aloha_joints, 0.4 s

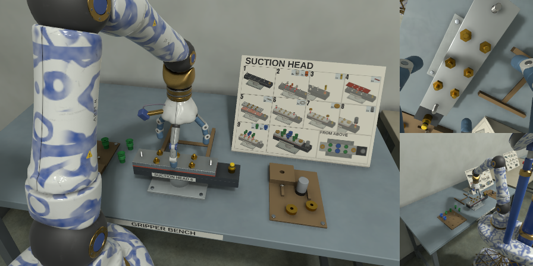R joints 19 13 -5 116 2 52 -16, 411 -153 971, -1 1 -100, 99 -17 -2, 129, tips 0 -71 147, 64 36 147, -63 37 147. Torso joints 515. Base. Camera -243 -196 1494, 81 -1 -59, 0 -100 1
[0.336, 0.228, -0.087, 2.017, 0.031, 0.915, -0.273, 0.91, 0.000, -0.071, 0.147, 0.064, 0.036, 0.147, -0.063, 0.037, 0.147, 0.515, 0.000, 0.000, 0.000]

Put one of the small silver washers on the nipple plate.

[0.467, 0.293, -0.128, 1.917, 0.076, 0.996, -0.483, 0.72, 0.000, -0.062, 0.147, 0.048, 0.027, 0.147, -0.049, 0.029, 0.147, 0.515, 0.000, 0.000, 0.000]
